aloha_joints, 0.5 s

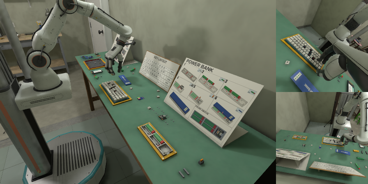R joints -8 33 91 -42 113 137, 523 26 109, 1 -1 -100, -97 -26 -1, 32, tips 21 40 177, 34 93 178, 9 93 178, -14 57 94, -30 55 85. Torso joints 523. Base. Camera 239 -1050 557, 34 80 -50, 91 -41 -3
[-0.138, 0.577, 1.587, -0.727, 1.969, 2.396, 0.24, 0.021, 0.040, 0.177, 0.034, 0.093, 0.178, 0.009, 0.093, 0.178, -0.014, 0.057, 0.094, -0.030, 0.055, 0.085, 0.523, 0.000, 0.000, 0.000]

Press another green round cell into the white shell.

[-0.134, 0.577, 1.588, -0.725, 1.966, 2.392, 0.24, 0.021, 0.040, 0.177, 0.034, 0.094, 0.178, 0.009, 0.093, 0.178, -0.014, 0.057, 0.094, -0.029, 0.055, 0.085, 0.523, -0.005, 0.059, 0.078]
